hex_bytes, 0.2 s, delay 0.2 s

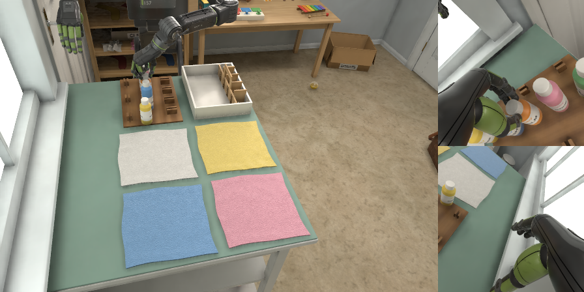R -456 620 1127, 0 100 0, 18 0 -98, 96, tips 15 -12 123, 21 106 124, 4 106 125, -13 107 122, -28 104 102. L -237 757 1145, 0 100 0, 97 0 24, 20, tips 15 -29 124, 24 -64 126, 6 -64 125, -10 -41 56, -22 -41 52. Base. Camera 1682, 5 70 71, 100 -7 0

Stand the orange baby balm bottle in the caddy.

8008008008008008000008008008008008008008008008008008008008008008007F985B6E4800800800F3F7FF7E68007FE80E7FF80080D800800800800800800800800800800
